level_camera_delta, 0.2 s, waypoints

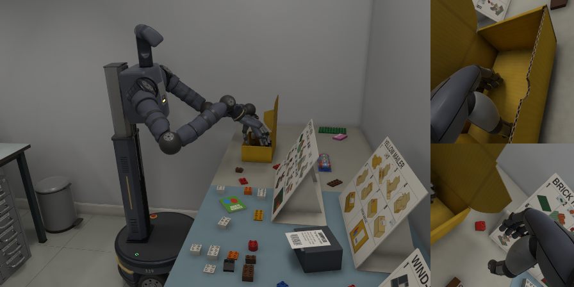R 155 569 1511, 8 100 1, 100 -8 1, 58, tips 15 10 124, 21 83 126, 4 83 125, -13 83 122, -27 86 109. L 199 710 1744, 2 100 -1, -48 2 88, 84, tips 15 4 124, 21 -97 126, 4 -94 125, -13 -96 122, -27 -97 106. Base. Camera 726, -2 36 93, 100 5 0

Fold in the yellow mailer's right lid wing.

R557508503500502502501t500500500i500500500m500500500r500501500l500501500 L498518503501501502499t502495501i501501500m500492501r500500500l500500500 B500500500
